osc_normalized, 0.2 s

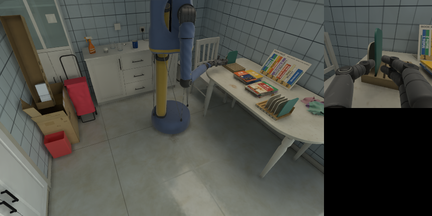R 634 217 850, 81 58 -7, 58 -81 0, 15, tips 0 -19 177, 15 18 178, -15 18 178. Base. Camera -89 -1807 1754, -2 77 -64, 100 3 1

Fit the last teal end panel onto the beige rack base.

[0.072, 0.064, -0.005, 0.000, 0.000, 0.000, 0.81, 0.000, 0.000, 0.000, 0.000, 0.000, 0.000, 0.000, 0.000, 0.000, 0.000, 0.000, 0.000]
